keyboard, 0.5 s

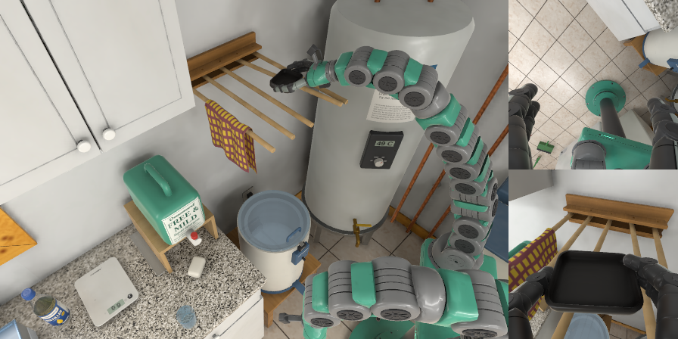R 85 558 878, -77 42 48, 49 -9 87, 88, tips 0 -55 146, 12 44 147, -12 57 146. L 119 906 242, 0 100 0, 10 0 99, 126, tips 0 75 145, 12 -74 147, -12 -74 147. Camera 2062, -2 74 67, 100 3 0

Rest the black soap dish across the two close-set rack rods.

R> d32 f16 w89 k1 e4 l2 x15
